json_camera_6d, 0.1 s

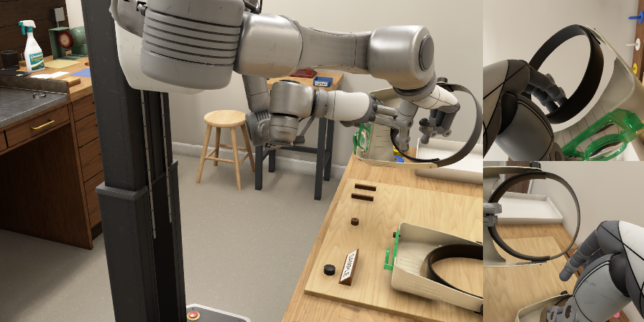R 319 -37 879, -2 78 63, 89 -27 36, 21, tips 14 25 134, 17 77 135, 7 47 80, -11 43 71. L 323 -85 1115, 74 22 64, -66 6 75, 66, tips 12 -9 134, 26 -90 135, 7 -93 136, -11 -47 60. Base. Camera 1466, 0 -91 -40
{"right": {"position": [0.319, -0.037, 0.879], "rotation": [-0.450, -0.572, 0.686, 0.893, -0.267, 0.362], "gripper": 0.021, "thumb": [0.014, 0.025, 0.134], "index": [0.017, 0.077, 0.135], "middle": [0.007, 0.047, 0.080], "ring": [-0.011, 0.043, 0.071]}, "left": {"position": [0.323, -0.085, 1.115], "rotation": [-0.124, 0.974, -0.188, -0.662, 0.060, 0.747], "gripper": 0.066, "thumb": [0.012, -0.009, 0.134], "index": [0.026, -0.090, 0.135], "middle": [0.007, -0.093, 0.136], "ring": [-0.011, -0.047, 0.060]}, "base": [0.000, 0.000, 0.000]}

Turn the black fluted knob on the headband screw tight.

{"right": {"position": [0.268, 0.006, 0.881], "rotation": [-0.590, -0.420, 0.690, 0.808, -0.314, 0.499], "gripper": 0.020, "thumb": [0.014, 0.024, 0.134], "index": [0.017, 0.076, 0.136], "middle": [0.007, 0.047, 0.081], "ring": [-0.011, 0.043, 0.072]}, "left": {"position": [0.318, -0.061, 1.110], "rotation": [-0.142, 0.823, -0.550, -0.725, 0.292, 0.624], "gripper": 0.052, "thumb": [0.017, -0.056, 0.123], "index": [0.023, -0.065, 0.131], "middle": [0.005, -0.067, 0.130], "ring": [-0.011, -0.047, 0.060]}, "base": [0.000, 0.000, 0.000]}
